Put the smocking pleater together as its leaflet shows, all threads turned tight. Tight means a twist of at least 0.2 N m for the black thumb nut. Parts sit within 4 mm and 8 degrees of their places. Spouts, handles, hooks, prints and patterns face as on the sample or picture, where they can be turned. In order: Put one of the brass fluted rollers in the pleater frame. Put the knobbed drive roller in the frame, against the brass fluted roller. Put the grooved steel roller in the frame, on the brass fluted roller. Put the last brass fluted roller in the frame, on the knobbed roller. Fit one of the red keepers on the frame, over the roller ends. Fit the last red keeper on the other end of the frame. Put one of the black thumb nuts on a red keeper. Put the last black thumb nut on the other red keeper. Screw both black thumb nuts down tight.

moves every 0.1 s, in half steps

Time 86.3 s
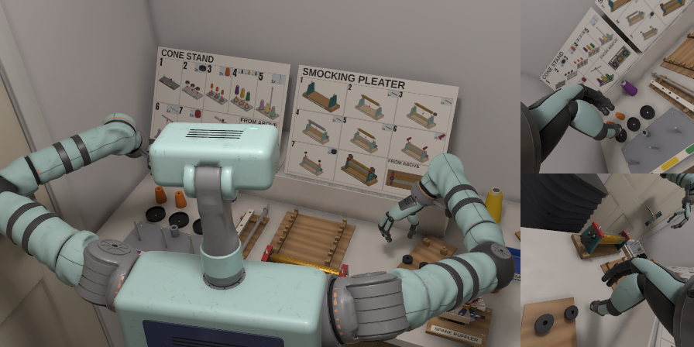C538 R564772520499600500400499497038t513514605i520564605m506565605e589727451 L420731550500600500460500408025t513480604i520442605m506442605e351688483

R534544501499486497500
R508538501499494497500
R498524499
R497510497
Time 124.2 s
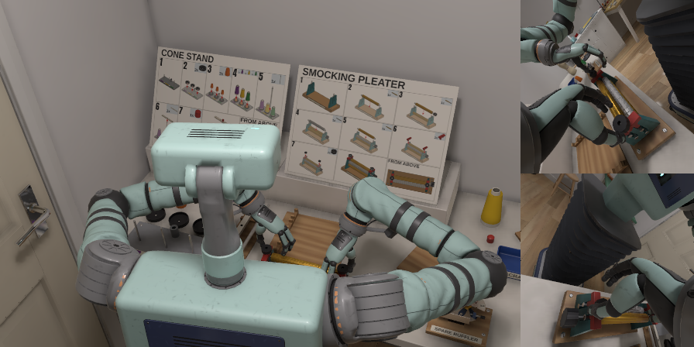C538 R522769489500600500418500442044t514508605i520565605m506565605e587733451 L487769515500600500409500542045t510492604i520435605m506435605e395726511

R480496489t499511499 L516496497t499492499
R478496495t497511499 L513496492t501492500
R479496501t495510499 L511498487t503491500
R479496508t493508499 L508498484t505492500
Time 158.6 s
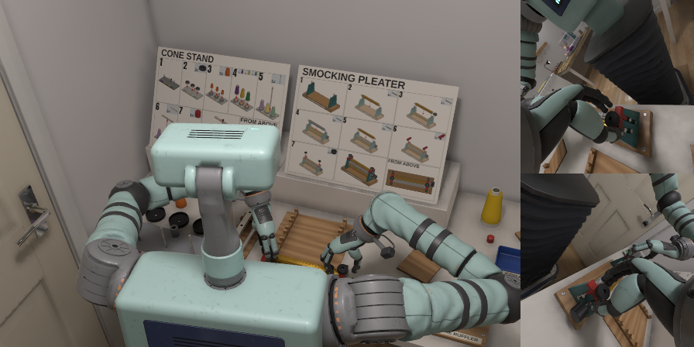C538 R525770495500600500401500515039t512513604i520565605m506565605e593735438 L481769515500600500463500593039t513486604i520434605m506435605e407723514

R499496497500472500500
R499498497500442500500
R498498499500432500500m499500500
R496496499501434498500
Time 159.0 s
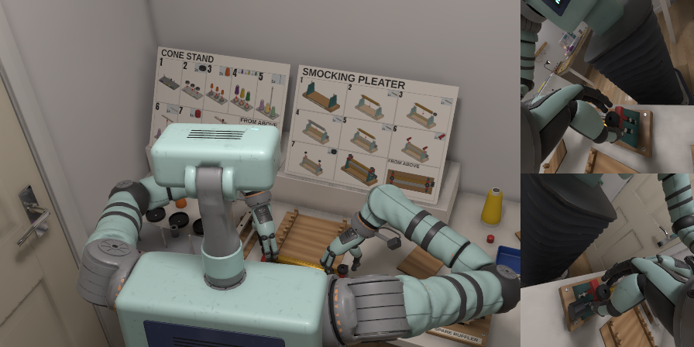C538 R525770495500600500402499481039t512513604i520565605m506565605e591734445 L481769515500600500463500593039t513486604i520434605m506435605e407723514

R496496499501434498500
R498496499500438500500
R499496497500462500500
hold
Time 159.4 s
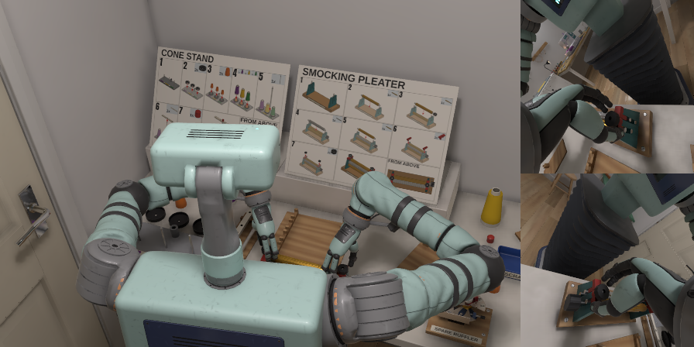C538 R525770495500600500418500442039t512513604i520565605m505565605e586731454 L481769515500600500463500593039t513486604i520434605m506435605e407723514

hold
Rt500503500i500497500m500497500
Rt500505500i500495500m500495500
Rt500505500i500495500
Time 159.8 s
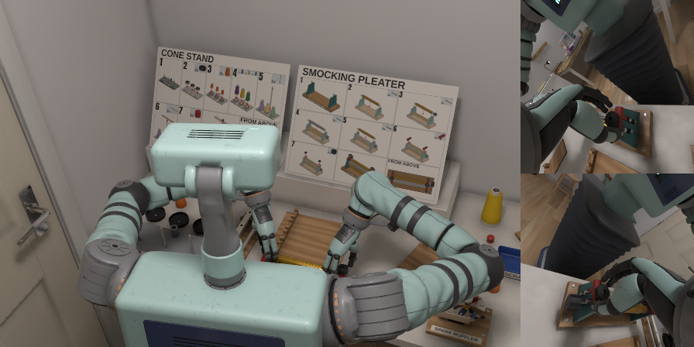C538 R525770495500600500419500442035t512515604i520562605m505563605e586731454 L481769514500600500463500593039t513486604i520434605m506435605e407723514

Rt500505500i500495500m500495500
Rt500504500i500495500m500495500
Rt500504500i500495500m500495500
Rt500504500i500495500m500495500
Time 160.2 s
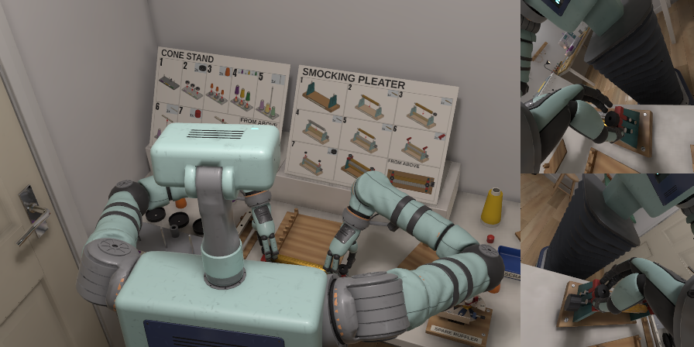C538 R525770495500600500418500442024t513520605i520556605m505557605e586731454 L481769515500600500463500593039t513486604i520434605m506435605e407723514

Rt500505500i500495500m500495500
Rt500499500i500495500m500495500
Rt500502500i500499500m500499500
Rt501513496i499495498m500495497
Rt502524492i498491496m500491495
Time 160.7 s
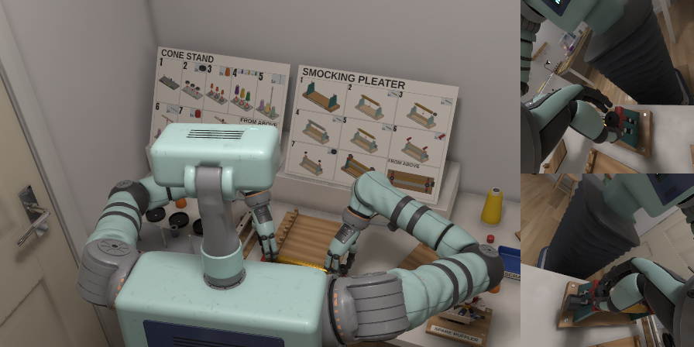C538 R525770495500600500418500442019t513521605i520553605m505554605e586731454 L481769515500600500463500593039t513486604i520434605m506435605e407723514

Rt503530488i497487495m500487494
Rt503528489
Ri498486495m499487494
hold
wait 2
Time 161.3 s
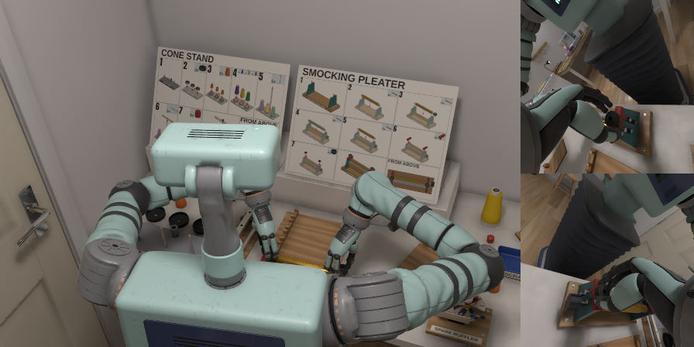C538 R525770495500600500418500442017t513523604i521552605m504553605e586731454 L481769515500600500463500593039t513486604i520434605m506435605e407723514

hold
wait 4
R499496497500510500500
R499496497500524500500
R499496497500534500500
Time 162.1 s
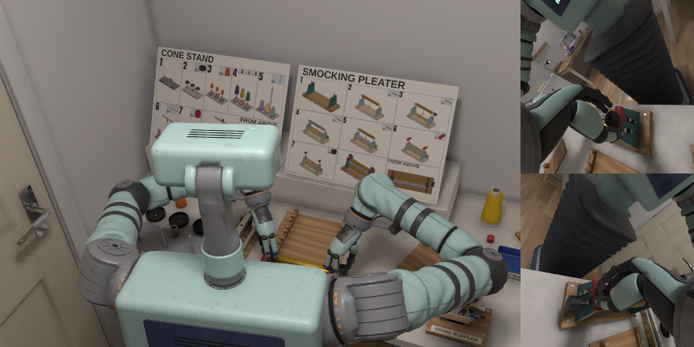C538 R525770495500600500412500452017t511523604i521552605m504553605e587731452 L481769515500600500463500593039t513486604i520434605m506435605e407723514

R499496497500538500500e509514473
R497496497500540500500
R496496499500540500500
R498496499500538500500t509527489m500486494
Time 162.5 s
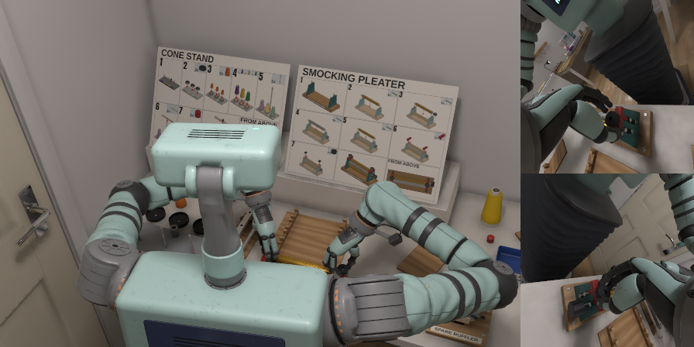C538 R525770494500600499402500480016t506524604i521550605m504554605e590734446 L481769514500600500463500593039t513486604i520434605m506435605e407723514

R498496499500536500500
R496496499501536498500t513527490
R498496499501534498500
R498496499502530501500t516527489m500485493
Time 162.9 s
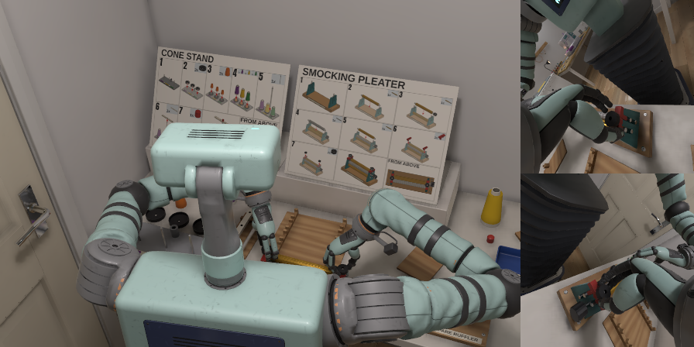C538 R525770495500600500400500505015t504525603i522551605m504554605e592734440 L481769515500600500463500593039t513486604i520434605m506435605e407723514

R496496499502524501500
R497496495500514500500t517526489i496486494
R499496496500506500500
Rt519527489m500487494
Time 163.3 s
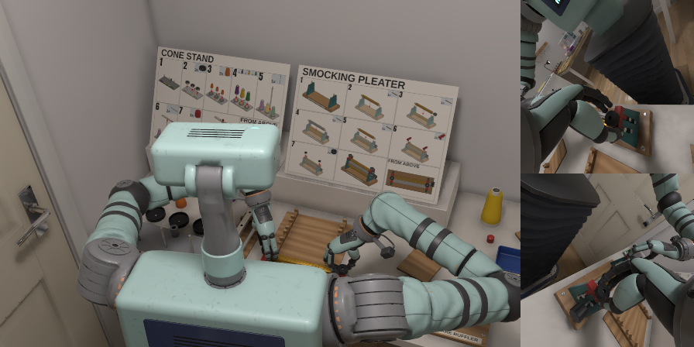C538 R525770495500600500401500514014t504525603i522551605m505553605e593734438 L481769515500600500463500593039t513486604i520434605m506435605e407723514

hold
hold
R499496497t520527488i495485494
hold
hold
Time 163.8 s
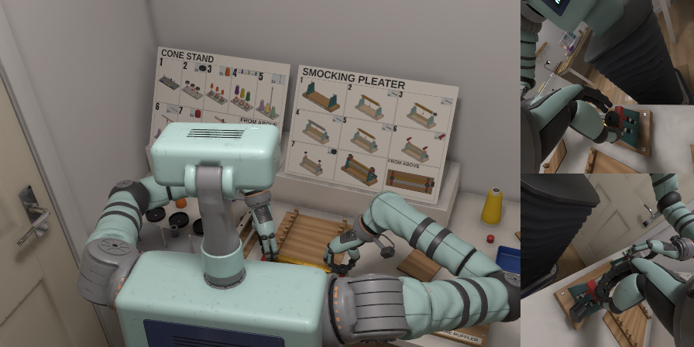C538 R525770495500600500401500514016t506525603i521552605m505553605e593734438 L481769515500600500463500593039t513486604i520434605m506435605e407723514

hold
Rt517524490i497486494m500489495
Rt508510498i499494498m500495498
Rt500499500i501500500m500501500
Rt500499500i500501500
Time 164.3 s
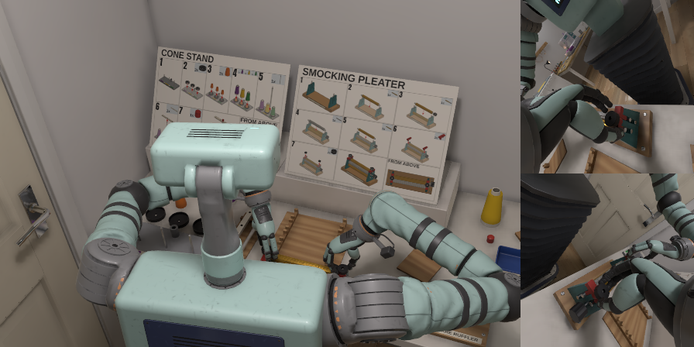C538 R525770495500600500401500515018t505523604i522553605m505554605e593734438 L481769515500600500463500593039t513486604i520434605m506435605e407723514

Rt501498500i499502500m500502500
Rt501498500i499503500m500502500
Rt502496500i499505500m500504500
Rt504491501i499511500m500511500
